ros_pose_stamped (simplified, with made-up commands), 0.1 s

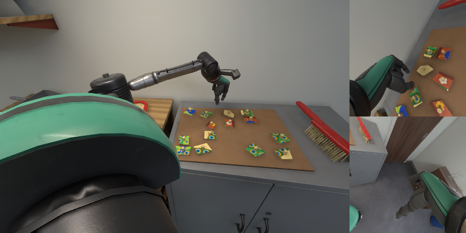R 320 -300 1205, 0 0 -100, 100 0 0, 96, tips 15 -12 123, 21 106 124, 4 106 125, -13 107 122, -28 104 102. L 538 501 990, -1 0 -100, -96 -27 1, 16, tips 15 -25 125, 15 -68 125, 7 -43 74, -10 -41 66, -22 -39 59. Base. Head 60 35. Camera 80 77 1357, 36 71 -60, 86 -50 -7
right_pose: {position: {x: 0.3198, y: -0.3003, z: 1.2046}, orientation: {x: 0.707, y: 0.707, z: -0.003, w: 0.000}}
right_gripper: {position: 0.0960}
right_thumb: {thumb_x: 0.0150, thumb_y: -0.0121, thumb_z: 0.1231}
right_index: {index_x: 0.0211, index_y: 0.1057, index_z: 0.1242}
right_middle: {middle_x: 0.0040, middle_y: 0.1063, middle_z: 0.1253}
right_ring: {ring_x: -0.0125, ring_y: 0.1067, ring_z: 0.1216}
right_little: {little_x: -0.0281, little_y: 0.1044, little_z: 0.1022}
left_pose: {position: {x: 0.5379, y: 0.5011, z: 0.9898}, orientation: {x: 0.796, y: -0.605, z: -0.003, w: 0.001}}
left_gripper: {position: 0.0156}
left_thumb: {thumb_x: 0.0149, thumb_y: -0.0252, thumb_z: 0.1247}
left_index: {index_x: 0.0151, index_y: -0.0684, index_z: 0.1253}
left_middle: {middle_x: 0.0065, middle_y: -0.0433, middle_z: 0.0741}
left_ring: {ring_x: -0.0100, ring_y: -0.0405, ring_z: 0.0657}
left_little: {little_x: -0.0215, little_y: -0.0394, little_z: 0.0594}
base: {forward: 0.0000, left: 0.0000, turn_left: 0.000}
head: {pan: 1.049, tilt: 0.606}

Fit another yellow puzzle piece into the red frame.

right_pose: {position: {x: 0.3196, y: -0.3004, z: 1.2046}, orientation: {x: 0.707, y: 0.707, z: -0.003, w: 0.000}}
right_thumb: {thumb_x: 0.0149, thumb_y: -0.0120, thumb_z: 0.1231}
right_index: {index_x: 0.0211, index_y: 0.1056, index_z: 0.1243}
right_ring: {ring_x: -0.0126, ring_y: 0.1067, ring_z: 0.1216}
left_pose: {position: {x: 0.5708, y: 0.4719, z: 0.9795}, orientation: {x: 0.783, y: -0.622, z: -0.004, w: 0.001}}
left_thumb: {thumb_x: 0.0151, thumb_y: -0.0249, thumb_z: 0.1239}
left_index: {index_x: 0.0152, index_y: -0.0676, index_z: 0.1252}
left_middle: {middle_x: 0.0065, middle_y: -0.0436, middle_z: 0.0736}
left_ring: {ring_x: -0.0101, ring_y: -0.0402, ring_z: 0.0650}
left_little: {little_x: -0.0208, little_y: -0.0393, little_z: 0.0586}
head: {pan: 1.048, tilt: 0.606}
